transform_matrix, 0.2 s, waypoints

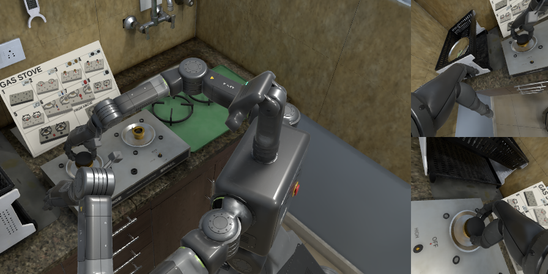R 596 62 951, 0 0 -100, 90 43 0, 48, tips 15 14 124, 23 77 125, 6 77 125, -10 43 56, -22 41 51. L 395 310 1111, 0 0 -100, -100 0 0, 96, tips 15 12 123, 21 -106 124, 4 -106 125, -13 -107 122, -28 -104 102. Base. Camera -129 724 2039, 27 -63 -72, -89 -45 6
right matrix: -0.426 0.905 0.001 0.596 0.905 0.426 -0.001 0.062 -0.002 0.001 -1.000 0.951; gripper: 0.048; thumb: 0.015 0.014 0.124; index: 0.023 0.077 0.125; middle: 0.006 0.077 0.125; ring: -0.010 0.043 0.056; little: -0.022 0.041 0.051
left matrix: 0.001 -1.000 -0.002 0.395 -1.000 -0.001 -0.002 0.310 0.002 0.002 -1.000 1.111; gripper: 0.096; thumb: 0.015 0.012 0.123; index: 0.021 -0.106 0.124; middle: 0.004 -0.106 0.125; ring: -0.013 -0.107 0.122; little: -0.028 -0.104 0.102
base: 0.000 0.000 0.000

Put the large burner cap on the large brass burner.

right matrix: -0.429 0.903 0.002 0.599 0.903 0.429 -0.001 0.061 -0.002 0.002 -1.000 0.941; gripper: 0.034; thumb: 0.016 0.031 0.122; index: 0.023 0.068 0.124; middle: 0.006 0.067 0.123; ring: -0.010 0.042 0.056; little: -0.021 0.041 0.051
left matrix: 0.001 -1.000 -0.001 0.395 -1.000 -0.001 -0.001 0.309 0.001 0.001 -1.000 1.111
base: 0.000 0.001 0.001
